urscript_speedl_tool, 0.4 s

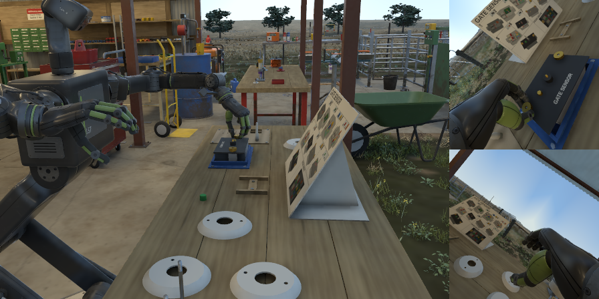R -215 215 776, 69 71 10, 71 -70 10, 70, tips 15 5 125, 21 89 126, 4 89 125, -12 90 122, -27 91 108. L 38 400 1514, 2 100 -3, -80 4 59, 15, tips 21 -32 124, 23 -64 125, 5 -60 124, -10 -43 56, -22 -42 51. Base. Camera 460, -1 29 96, 100 3 0

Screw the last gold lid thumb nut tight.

speedl(in_tool([-0.001, -0.001, 0.000, 0.00, 0.00, 0.00]), a=5) # right
rq_move(71) # right
set_thumb([0.000, 0.000, 0.000]) # right
set_index([0.000, 0.000, 0.000]) # right
set_middle([0.000, 0.000, 0.000]) # right
set_ring([0.000, 0.000, 0.000]) # right
set_little([0.000, 0.000, 0.000]) # right
speedl(in_tool([0.001, 0.000, -0.001, -0.02, 0.01, 0.31]), a=5) # left
rq_move(253) # left
set_thumb([-0.008, 0.002, 0.002]) # left
set_index([0.002, -0.004, 0.002]) # left
set_middle([0.001, -0.002, 0.002]) # left
set_ring([0.000, 0.000, 0.000]) # left
set_little([0.000, 0.000, 0.000]) # left
set_base([0.000, 0.000, 0.000])
